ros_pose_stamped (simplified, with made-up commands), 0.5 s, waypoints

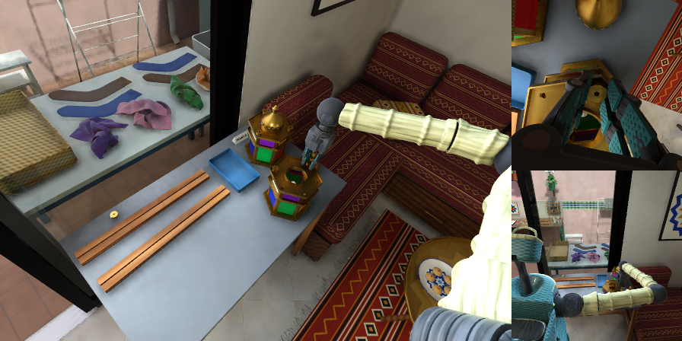R 609 -593 194, -1 0 -100, -98 -21 1, 23. Base. Camera 278 83 948, 42 -48 -77, -63 -76 13
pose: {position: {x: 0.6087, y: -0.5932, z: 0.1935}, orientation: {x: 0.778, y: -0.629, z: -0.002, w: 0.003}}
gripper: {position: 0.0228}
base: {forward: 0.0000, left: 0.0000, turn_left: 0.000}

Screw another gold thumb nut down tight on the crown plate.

pose: {position: {x: 0.6098, y: -0.5933, z: 0.1938}, orientation: {x: 0.395, y: -0.919, z: 0.001, w: 0.002}}
gripper: {position: 0.0189}
